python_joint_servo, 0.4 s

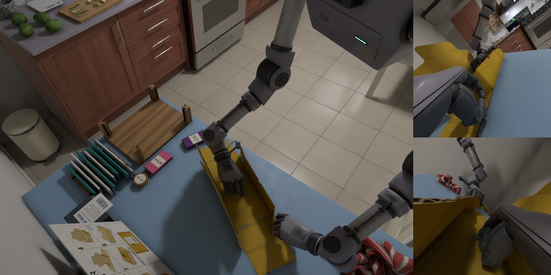R joints 8 -6 55 68 -72 -112, 354 9 12, 5 52 -85, 10 84 53, 0, tips 21 44 80, 20 48 125, 5 43 74, -11 40 66, -27 37 60. L joints -12 16 77 90 -64 -106, 298 184 15, 18 -43 -88, -34 82 -47, 0, tips 15 -41 108, 21 -51 110, 5 -44 68, -12 -41 60, -27 -38 55. Torso joints 736. Base. Camera 634 422 963, -24 -58 -78, -89 44 -6
right.servo_j([0.132, -0.110, 0.965, 1.184, -1.256, -1.952])
right.gripper.move(0.000)
right.move_thumb(0.021, 0.044, 0.080)
right.move_index(0.020, 0.048, 0.125)
right.move_middle(0.005, 0.043, 0.074)
right.move_ring(-0.011, 0.040, 0.066)
right.move_little(-0.027, 0.037, 0.060)
left.servo_j([-0.208, 0.276, 1.342, 1.564, -1.120, -1.855])
left.gripper.move(0.000)
left.move_thumb(0.015, -0.041, 0.108)
left.move_index(0.021, -0.051, 0.110)
left.move_middle(0.005, -0.044, 0.068)
left.move_ring(-0.012, -0.041, 0.060)
left.move_little(-0.027, -0.038, 0.055)
torso.move(0.736)
base.move(0.000, 0.000, 0.000)

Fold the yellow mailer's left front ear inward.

right.servo_j([0.140, -0.111, 0.924, 1.181, -1.227, -1.985])
right.move_index(0.020, 0.045, 0.124)
right.move_middle(0.005, 0.044, 0.074)
right.move_little(-0.027, 0.038, 0.060)
left.servo_j([-0.037, 0.172, 1.239, 1.363, -1.273, -1.773])
left.move_thumb(0.016, -0.043, 0.107)
left.move_index(0.021, -0.048, 0.108)
left.move_ring(-0.011, -0.041, 0.061)
left.move_little(-0.027, -0.039, 0.055)
torso.move(0.735)
base.move(0.000, 0.000, 0.001)
